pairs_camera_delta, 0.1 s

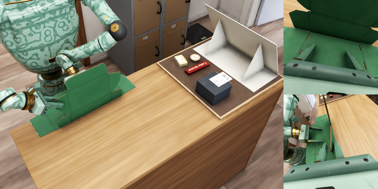R -340 34 1221, 64 7 76, 58 60 -55, 22. L -261 11 1419, 50 86 -10, -81 43 -41, 93. Base. Camera 1052, 0 -69 -72

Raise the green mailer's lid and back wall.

R: position x=-20 y=-16 z=+22 rotation rx=-13.0 ry=+1.9 rz=-5.9 grip=-1 | L: position x=+1 y=+5 z=+7 rotation rx=+1.1 ry=-1.1 rz=+0.8 | base forward=+0 left=+0 turn_left=+0.0
